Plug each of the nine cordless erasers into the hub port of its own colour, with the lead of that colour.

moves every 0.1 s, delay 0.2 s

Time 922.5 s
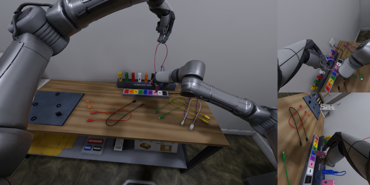C543 R528598367500588548406484529013t515530634i517571635m507547580r489544571e623584295 L526535367500600500438500421000t519455624i519442625m507452570r489454562e429518331 E504542

Rt501503500i500496500
Rt500503500i500496500
Rt500503500i500496500
Rt500503500i500495500
Rt501504500i501495500
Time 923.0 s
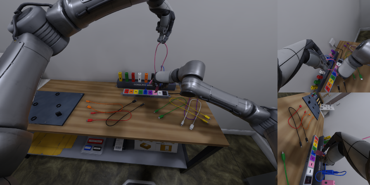C543 R528598367500588548406484529006t516534634i517566635m507547580r489544571e623585295 L526535367500600500438500421000t519455624i519442625m507452570r489454562e429518331 E504542

Rt501512497i502487496m500500499r500500499
Rt503527490i505474489m500500496r500500497
Rt504537483i507464481
Rt504537483m500500497r500500497
Rt504533486i507468484m500500497r500500497
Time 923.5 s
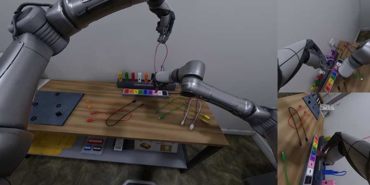C543 R528598367500588548406484529002t516537634i517563635m507548577r489544569e623585295 L526535367500600500438500421000t519455624i519442625m507452570r489454562e429518331 E504542

Rt502523490i504479489m500500497r500500497
Rt500514494i502488494m500500497r500500497
Rt501519491i503482491m500500497r500501497
Rt499495503i496508503m500499507r500500506
Rt499498503i494504503
